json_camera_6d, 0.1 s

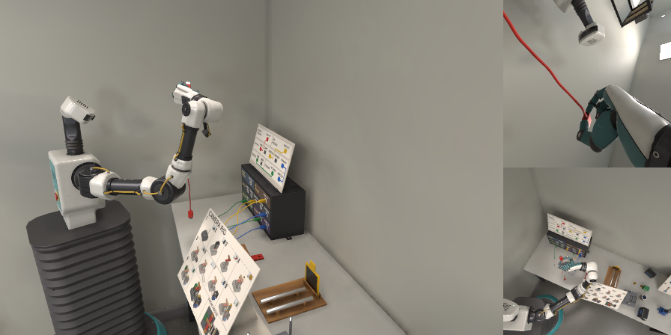R -247 -298 1250, -2 -61 79, -100 -3 -5, 8, tips 20 30 107, 19 61 108, 6 45 63, -10 43 56, -22 42 51. Base. Camera 824, -2 -94 -33
{"arm": {"position": [-0.247, -0.298, 1.250], "rotation": [-0.053, 0.790, 0.611, -0.998, -0.030, -0.049], "gripper": 0.008, "thumb": [0.020, 0.030, 0.107], "index": [0.019, 0.061, 0.108], "middle": [0.006, 0.045, 0.063], "ring": [-0.010, 0.043, 0.056], "little": [-0.022, 0.042, 0.051]}, "base": [0.000, 0.000, 0.000]}

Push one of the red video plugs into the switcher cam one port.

{"arm": {"position": [-0.241, -0.295, 1.256], "rotation": [-0.059, 0.796, 0.602, -0.998, -0.036, -0.050], "gripper": 0.000, "thumb": [0.021, 0.049, 0.097], "index": [0.022, 0.042, 0.095], "middle": [0.006, 0.045, 0.063], "ring": [-0.010, 0.043, 0.056], "little": [-0.021, 0.041, 0.052]}, "base": [0.000, 0.000, 0.000]}
